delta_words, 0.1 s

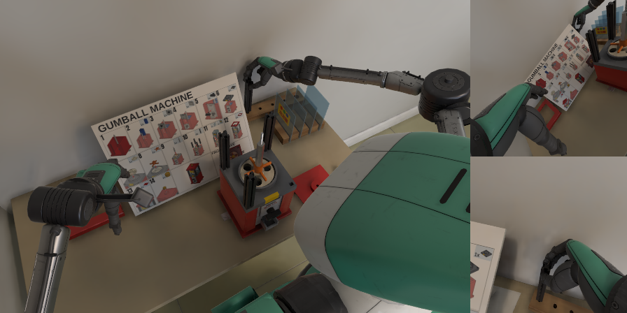R 55 757 795, -55 83 1, -37 -25 89, 15, tips 15 32 124, 23 63 125, 7 61 124, -10 40 61, -21 40 55. L -227 608 300, -1 100 0, 9 0 -100, 96, tips 15 16 121, 21 -108 123, 4 -110 123, -13 -111 119, -28 -108 100. Base. Camera 925, 1 83 56, 100 -1 0

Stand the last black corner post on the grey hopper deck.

R right 3 up 26 near 6 ccw 1 close 15t503526490i499486495m499489495r500500497l500500498 L right 0t500500500i500496497m500500500r500500500l500500500 B500500500
